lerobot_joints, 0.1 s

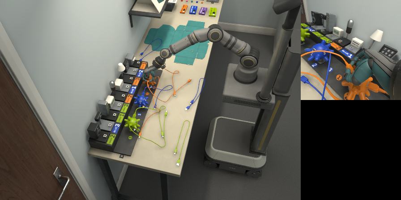R joints 5 51 23 73 25 21 -20, 647 205 103, -5 46 -89, 98 19 5, 5, tips 16 26 91, 15 50 91, 5 37 54. Torso joints 575. Base. Camera 175 1431 1491, 23 -60 -77, -96 -28 -7
{"j1.pos": 4.8, "j2.pos": 51.4, "j3.pos": 23.4, "j4.pos": 72.5, "j5.pos": 25.4, "j6.pos": 20.7, "j7.pos": -19.5, "grip.pos": 6, "thumb_x.pos": 16.0, "thumb_y.pos": 26.3, "thumb_z.pos": 90.8, "index_x.pos": 15.1, "index_y.pos": 50.3, "index_z.pos": 91.4, "middle_x.pos": 5.4, "middle_y.pos": 37.5, "middle_z.pos": 53.9, "t1.pos": 575.5, "forward.pos": 0.0, "left.pos": 0.0, "turn_left.pos": 0.0}

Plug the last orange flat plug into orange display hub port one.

{"j1.pos": 9.4, "j2.pos": 53.9, "j3.pos": 28.7, "j4.pos": 72.2, "j5.pos": 25.2, "j6.pos": 21.3, "j7.pos": -27.0, "grip.pos": 0, "thumb_x.pos": 18.8, "thumb_y.pos": 52.1, "thumb_z.pos": 73.7, "index_x.pos": 21.1, "index_y.pos": 27.3, "index_z.pos": 72.4, "middle_x.pos": 5.4, "middle_y.pos": 37.5, "middle_z.pos": 52.9, "t1.pos": 575.3, "forward.pos": -0.2, "left.pos": 0.0, "turn_left.pos": 0.0}
